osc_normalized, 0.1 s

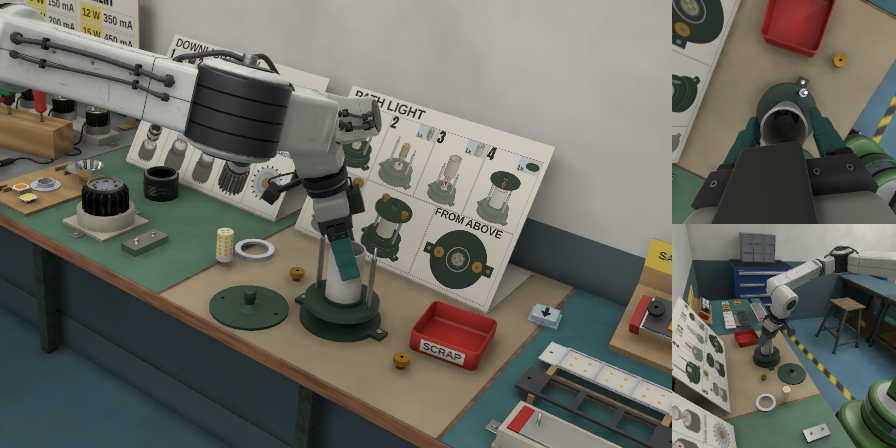R 732 -371 962, 16 -30 -94, -89 -46 0, 70. Camera -275 -771 1552, 83 35 -44, 43 -90 10

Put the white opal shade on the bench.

[0.001, 0.001, -0.002, 0.000, 0.000, 0.000, -0.39]
